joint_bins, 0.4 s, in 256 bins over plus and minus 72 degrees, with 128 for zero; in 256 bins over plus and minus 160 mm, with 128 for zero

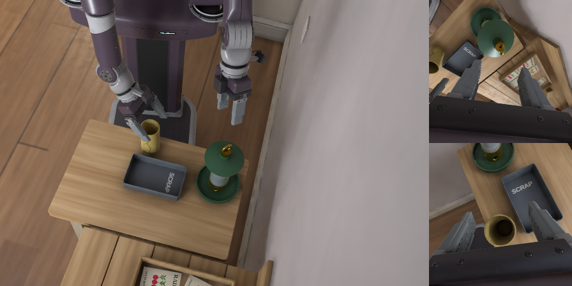R joints -27 8 82 78 130 28 15, 365 53 165, 27 53 -80, 90 -44 1, 86. L joints 10 -1 29 114 0 20 -70, 420 255 358, 31 6 -95, 82 49 30, 60. Torso joints 775. Base. Camera 1085 134 1338, -50 7 -86, -4 99 11

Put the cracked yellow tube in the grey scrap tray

134 118 133 139 126 130 122 232 128 128 128 128 128 128 127 164 128 128 128 128
